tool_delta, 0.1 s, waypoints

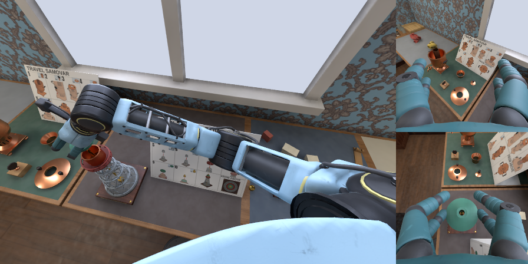R -339 366 241, -70 70 16, 21 -1 98, 37, tips 19 -27 131, 19 27 131, -19 33 132, -19 -34 132. L -603 214 169, -43 38 82, 88 0 47, 112, tips 19 66 131, 19 -66 131, -19 -66 131, -19 66 131. Base. Head -18 54. Camera 722, 0 81 59, 100 0 0

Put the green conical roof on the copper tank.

R498500512500502500499t500500500i500500500m500457482r500544482 L500501499499500500500i500500500m500500500r500500500 B500499500 E500500
